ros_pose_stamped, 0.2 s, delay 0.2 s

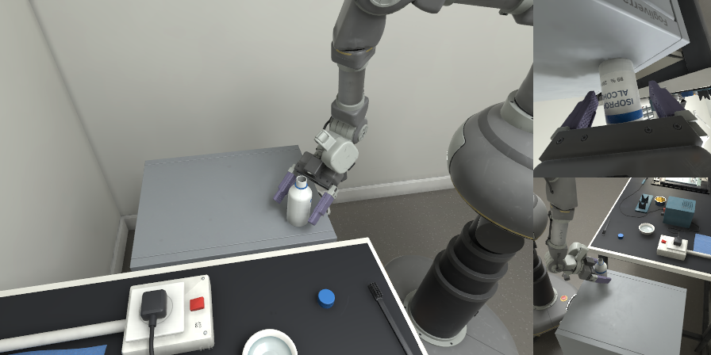R 400 285 -10, 10 81 -57, -99 14 2, 90. Camera 161 749 542, 42 -61 -67, -82 -57 1
pose: {position: {x: 0.4000, y: 0.2853, z: -0.0103}, orientation: {x: -0.580, y: 0.671, z: 0.310, w: 0.342}}
gripper: {position: 0.0901}

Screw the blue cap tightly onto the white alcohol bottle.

pose: {position: {x: 0.3986, y: 0.2747, z: -0.0026}, orientation: {x: -0.580, y: 0.671, z: 0.310, w: 0.342}}
